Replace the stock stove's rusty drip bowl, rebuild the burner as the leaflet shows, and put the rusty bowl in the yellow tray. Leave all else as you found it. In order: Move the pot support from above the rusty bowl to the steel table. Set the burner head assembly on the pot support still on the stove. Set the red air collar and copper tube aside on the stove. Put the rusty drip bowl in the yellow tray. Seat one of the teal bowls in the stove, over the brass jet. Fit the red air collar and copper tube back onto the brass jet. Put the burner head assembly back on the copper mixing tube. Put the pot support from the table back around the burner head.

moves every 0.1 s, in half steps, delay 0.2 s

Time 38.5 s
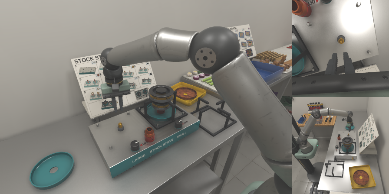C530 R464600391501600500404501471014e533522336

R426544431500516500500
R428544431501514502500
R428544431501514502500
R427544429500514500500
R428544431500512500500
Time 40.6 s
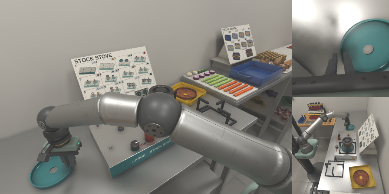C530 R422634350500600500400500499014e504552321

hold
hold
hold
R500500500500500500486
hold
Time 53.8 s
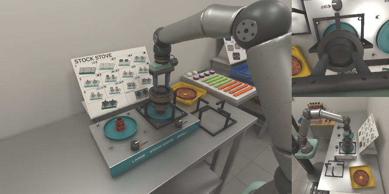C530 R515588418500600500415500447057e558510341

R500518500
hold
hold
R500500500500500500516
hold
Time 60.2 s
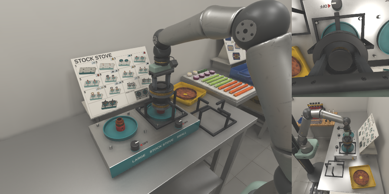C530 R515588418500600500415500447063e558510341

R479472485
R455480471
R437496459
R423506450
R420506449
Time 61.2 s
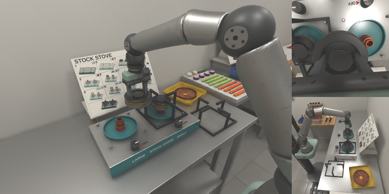C530 R483590398500600500415501447063e546513336

R433540454
R450546469e463520494
R470544480e472516494
R487534490
R498522496
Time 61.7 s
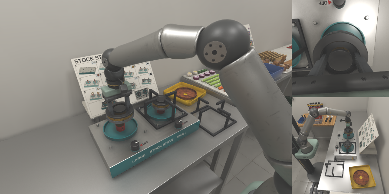C530 R468600388500600500415501447063e537518334

R502514499
R502512499
R503504501
R503502501
hold
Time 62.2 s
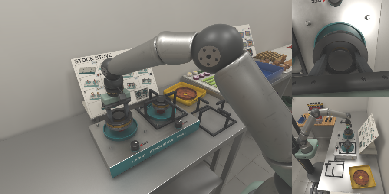C530 R467607387500600500415500447063e535520335

hold
hold
hold
R502502499500500500495
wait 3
R500490500
R500468500
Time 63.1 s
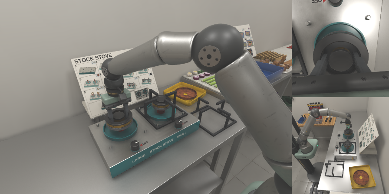C530 R467607387500600500415500447058e535520335

R503446501
R510430502
R527434508
R554460516
R579484523501500502500
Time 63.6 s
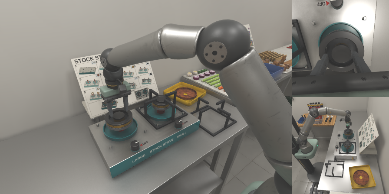C530 R468596388500600500415500447058e538517334

R596498527503500503500
R604502526
R603504529503500501500
R604504530505500502500
R606504530
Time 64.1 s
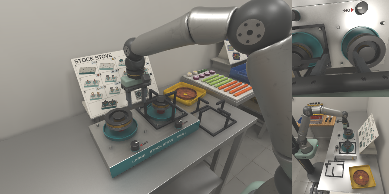C530 R490591394498600502416500447058e552508331

R606504530503500501500
R604504530505500502500
R605504528505502502500
R605504528503502503500
R604506530503500503500
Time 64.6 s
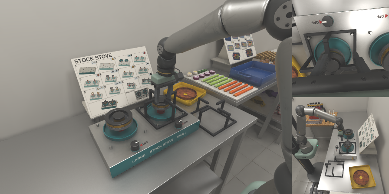C530 R519592402496600506416500446058e566502327

R604508530505500502500
R603512529505500502500
R603516529
R604516530504500500500
R604516530505500502500
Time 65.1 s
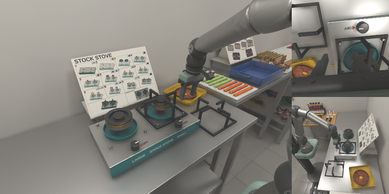C530 R551595411493599511415499447058e577500326

R602514527
R600516527503502501500
R591516525503502501500
R571510520503500501500
R545506514
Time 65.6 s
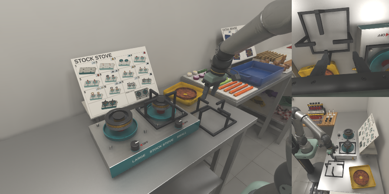C530 R579600419491599514415500447058e582501331

R519504505
hold
hold
hold
R497518503500500500471
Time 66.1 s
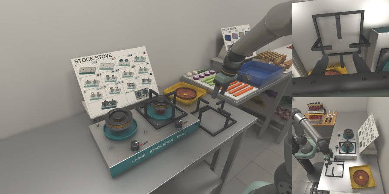C530 R587601421491599514415500447058e583502333

R496536506
R494544507
R496546506
R497546508
R497546508
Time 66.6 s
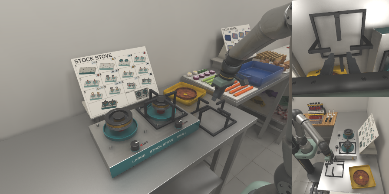C530 R586608422491599514415500447029e582504338

R496540506
R497530503e488510518
R498516501
R498504501
hold
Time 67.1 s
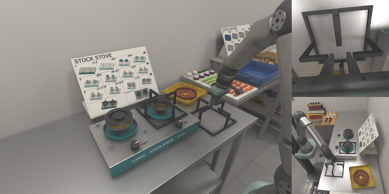C530 R585618424491599514415500447029e580507344

hold
R500500500500500500514
hold
hold
hold
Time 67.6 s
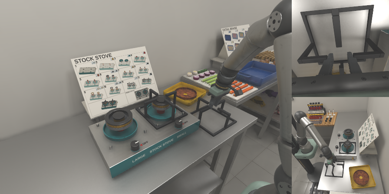C530 R585619424491599514415500447040e580507344

R500498500
R500482500
R500462500
R501446502
R500450500
R500468500
hold
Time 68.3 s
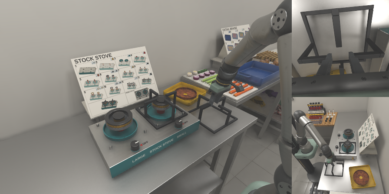C530 R585612424491599514415500447039e580505340

hold
hold
hold
R500468500
R500438500
R499410498
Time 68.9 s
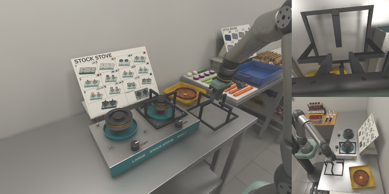C530 R585610424491599514415500447039e580504340

R499396498
R495388498
R483392496
R456408488
R429428480
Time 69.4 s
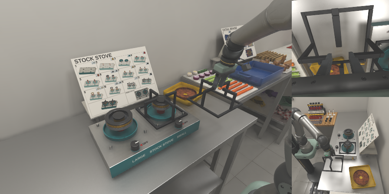C530 R584584424491599514415500447039e583500328

R409456473
R401480470
R396490468
R396492468
R397494467
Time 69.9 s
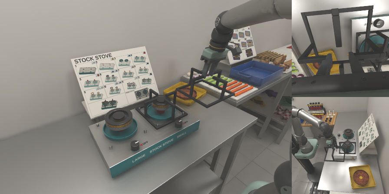C530 R562572417491599514415500448039e581498321

R397494467
R398494469
R398494469
R397494467
R397492467
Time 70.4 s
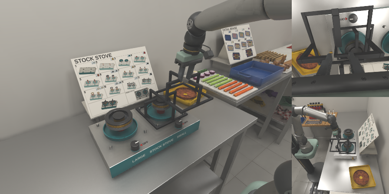C530 R536572410491599514415500448039e578498320

R397494467498498501500
R398494469
R398494469
R398494469
R397494467
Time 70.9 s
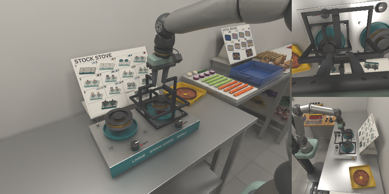C530 R505572400491599513415500447039e566501324

R397494467
R400494468
R405498470
R423518476
R446542484
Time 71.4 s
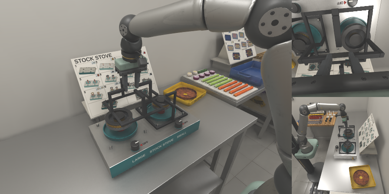C530 R477572391491599513415500447039e551508328

R475568493
R496582495500498500500
R504574498
R504556500
R504536500
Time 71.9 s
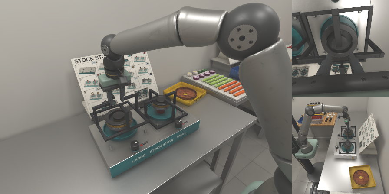C530 R466588388491599513415499447039e545512330

R504522498
R502516499
R502516499
R502506499
hold
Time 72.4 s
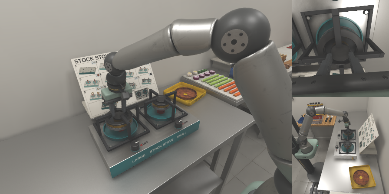C530 R466600388491599513416499446039e543513331

hold
hold
hold
R503504501
hold
hold
R503504501500500500490
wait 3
R500490500
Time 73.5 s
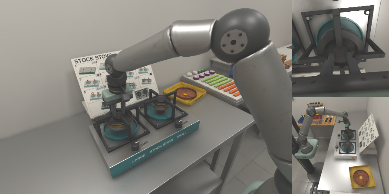C530 R467600388491599514416499446029e543513331

R500470500
R500456500
R500456500
R500468500
R499486498
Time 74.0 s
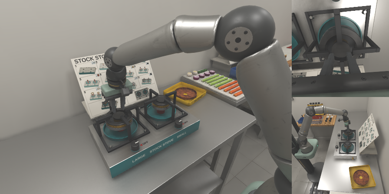C530 R467594388490599514416499446029e544512331

hold
R500500500
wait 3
R498498501
hold
hold
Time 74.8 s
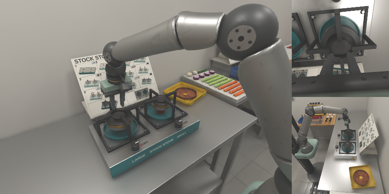C530 R467591388491599514416499446029e545512330

hold
R507482486500500500540
R518460471500500500540
R527440456500500500540
R532434452500500500540
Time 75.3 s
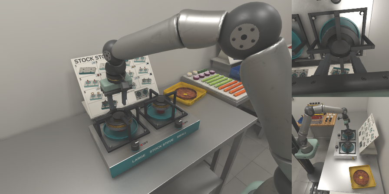C530 R468588386490599514416499446061e546511329

R528440458
R519458468
R508480484
hold
R500500500
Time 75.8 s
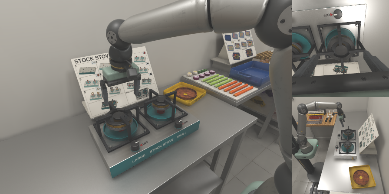C530 R475573375490599514416499446110e557503320

hold
hold
hold
hold
hold
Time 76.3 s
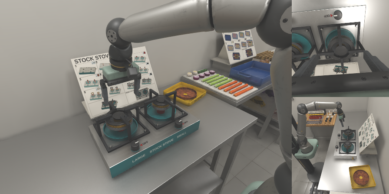C530 R475573375490599514416499446110e557504320

hold
hold
hold
hold
hold
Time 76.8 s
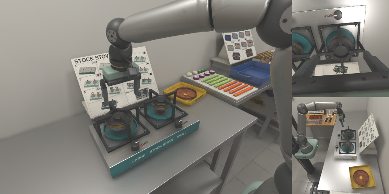C530 R475573375490599514416499446110e557504320

done
